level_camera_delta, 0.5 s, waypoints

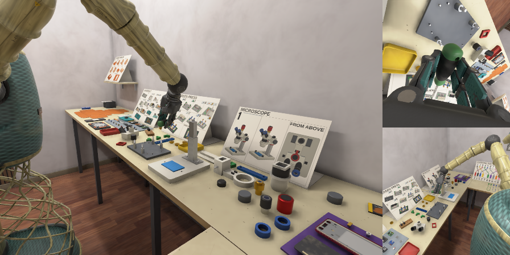R -124 221 971, -29 82 49, -77 -51 39, 33. Base. Camera 393, 0 25 97, 100 -2 0

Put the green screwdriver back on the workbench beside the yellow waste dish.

R531548506501430458485 B500500500
